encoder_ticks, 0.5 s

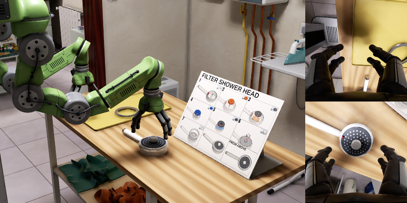R joints 16 -15 68 66 104 165 149, 463 -307 93, 0 0 -100, 49 -87 0, 120, tips 18 -68 147, 18 68 147, -18 68 147, -18 -68 147. L joints -18 -40 81 77 106 164 -54, 384 100 98, 0 0 -100, 100 6 0, 62, tips 19 39 147, 18 -39 146, -18 -39 147, -18 39 147. Torso joints 703. Base. Camera -375 -1481 806, 54 75 -38, 81 -58 0
2227,1876,2817,2795,3237,3926,3748,120,18,-68,147,18,68,147,-18,68,147,-18,-68,147,1847,1597,2968,2924,3250,3916,1439,62,19,39,147,18,-39,146,-18,-39,147,-18,39,147,703,0,0,2048

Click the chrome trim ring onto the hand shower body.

2236,1883,2808,2795,3244,3922,3744,120,18,-68,147,18,68,147,-18,68,147,-18,-68,147,1836,1603,2969,2917,3244,3918,1446,62,19,39,147,18,-40,147,-18,-39,147,-18,39,147,703,-8,43,2115
